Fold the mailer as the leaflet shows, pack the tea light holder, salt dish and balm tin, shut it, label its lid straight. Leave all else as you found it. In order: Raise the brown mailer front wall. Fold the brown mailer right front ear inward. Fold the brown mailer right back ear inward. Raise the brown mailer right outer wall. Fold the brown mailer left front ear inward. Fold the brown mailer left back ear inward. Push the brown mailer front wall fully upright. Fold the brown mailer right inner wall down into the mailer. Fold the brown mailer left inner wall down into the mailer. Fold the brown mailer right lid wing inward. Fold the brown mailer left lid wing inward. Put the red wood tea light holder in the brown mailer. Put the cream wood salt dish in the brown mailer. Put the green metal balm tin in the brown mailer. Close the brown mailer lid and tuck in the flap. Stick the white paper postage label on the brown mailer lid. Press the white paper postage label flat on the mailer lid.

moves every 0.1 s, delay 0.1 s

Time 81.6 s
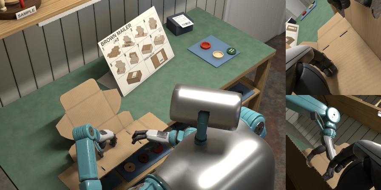C544 R500832524437576514426435517051t515514624i521580626m504580626e613839499 L464847531500600501442501419059t516491624i521418625m504418625e461819446

R510498506504492497500t500510500i500490500m500490500 Lt500499501
R518496509507486496500t500512500i500488500m500487500
R522495511508484495500t500511500i500487500m500487500 L500517498t500498500i500500501m500499501
R522495511508484495500t500510500i500488500m500488500 Lt500493500i500504500m500501500
R521496510508483495500t500510500i500493500m500494500 Lt500488500i500507500m500503500
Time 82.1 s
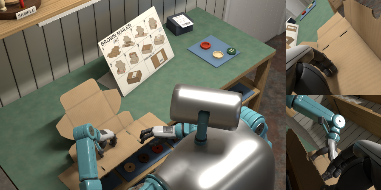C544 R510829528439579510420440492021t515528624i521564626m504563626e626829524 L464847531500600501442500419059t516491625i521418625m504418625e461819447

R521496510508483495500t500500499i500497499m500498499 Lt500486499i500508500m500504500
R521496510508483495500t501508497i500492497m500495498 L499517497t500487499
R521495510508483495500t500502500i500498500m500498500 Lt500490499i500505500m500502500
R521496511508484495500t500505499i500497499m500498499e516444533 Lt500497500i500503500m501500500
R521498511507485495500t501514496i499492497m500496498e512452522 Lt500501500i500501500m500499500
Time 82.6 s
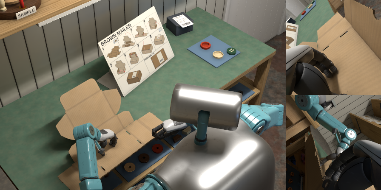C544 R522827533444583505423451459007t515535623i521557625m504558625e637801548 L464847531500600500442500419048t516483624i521420625m504420625e461819447

R519503511505486495500t502522491i499485494m500492497 Lt500502500i500501500
R516513512502488494500t502516494i499490496m500494498 Lt500503500
R511528512496493493500t500491503i501507502m500505502 Li500500501m500499501
R504537511493498493500t500490504 Lt500504501
R492536508i501506502
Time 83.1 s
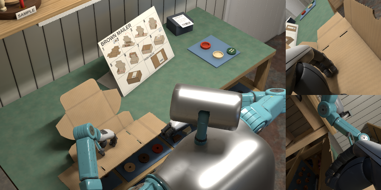C544 R529837538453588496426458447004t515538623i521557624m504557624e638795551 L464847531500600500442500419049t515483624i521419625m504420625e461819447

R485528505498500498500
R488514503i500500501 Lt500505500i500499500m500498500
Ri500499500
R499501502
hold
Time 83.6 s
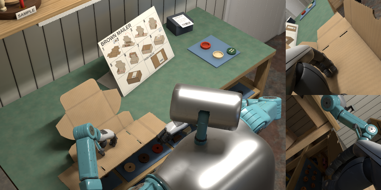C544 R525844539454589495426459447009t515534624i521558625m504559625e634802550 L464847531500600500442500419049t515483624i521419625m504420624e461819447

R499501501 L498517496
R497500504 L498518496
R489498514500499500500
R481495524
R476492526499498498500
R474491523497497496500m500500501
